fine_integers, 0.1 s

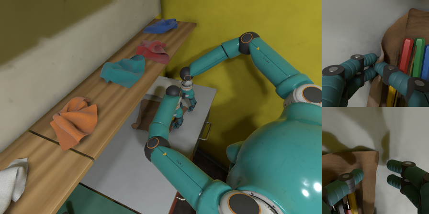R 540 -221 852, 0 1 -100, -96 -29 0, 32, tips 0 -25 145, 12 24 147, -12 24 146. L 512 -83 846, 2 -3 -100, 96 30 1, 0, tips 0 8 146, 12 -6 147, -12 -5 148. Base. Camera 84 419 1659, 51 -49 -71, -74 -66 -7
53955,-22066,85166,-25133,18693,172,3156,0,-2496,14496,1151,2376,14658,-1151,2365,14615,51157,-8315,84647,18476,25041,-179,0,0,776,14620,1151,-561,14711,-1152,-545,14780,0,0,0

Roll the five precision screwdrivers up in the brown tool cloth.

53954,-22065,84866,-25140,18693,183,3186,0,-2505,14492,1151,2428,14651,-1151,2377,14610,51136,-8315,84593,18481,25045,-185,0,0,-109,14243,1152,25,14450,-1152,286,14405,1,1,0
